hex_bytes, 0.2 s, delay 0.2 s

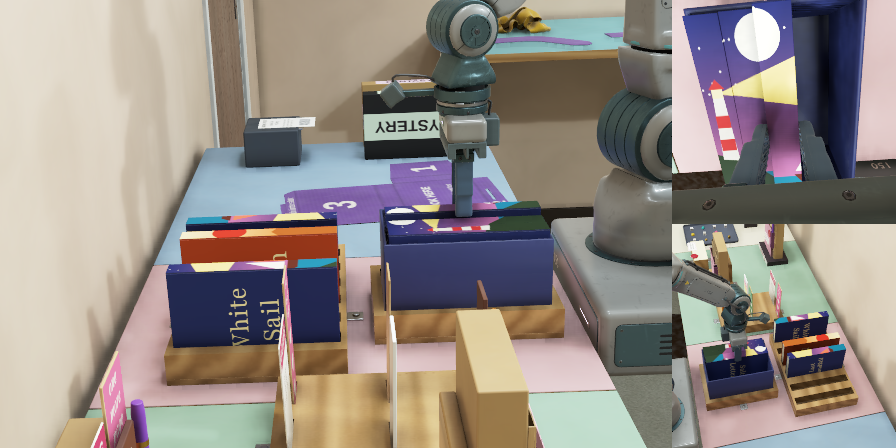R 144 423 1254, 0 100 -1, 0 1 100, 26. Camera 1379, -1 33 94, 100 4 0

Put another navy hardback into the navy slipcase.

800800800800800800FFE
